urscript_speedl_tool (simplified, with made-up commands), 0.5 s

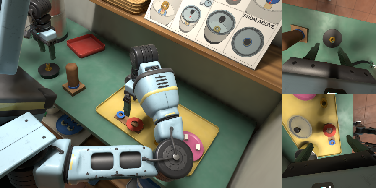R 59 626 575, 1 100 1, -58 1 -81, 110. L -334 639 841, 0 100 0, -77 0 64, 61. Base. Camera 1505, 8 71 70, 99 -12 0

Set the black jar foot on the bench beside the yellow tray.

right: speedl(in_tool([0.000, 0.000, 0.000, 0.00, 0.00, 0.00]), a=5)
right: rq_move(0)
left: speedl(in_tool([0.007, 0.026, 0.020, 0.00, 0.00, 0.00]), a=5)
left: rq_move(113)
set_base([0.000, 0.000, 0.000])
